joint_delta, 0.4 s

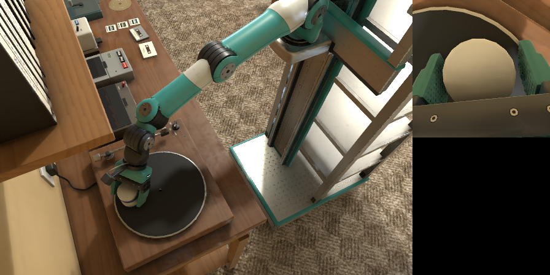R joints -11 90 26 -20 29 166, 941 126 906, 47 40 -79, 65 -76 0, 78. Torso joints 789. Camera 883 533 1752, -24 -49 -84, -90 43 0

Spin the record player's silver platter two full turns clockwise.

R501473554504476489500
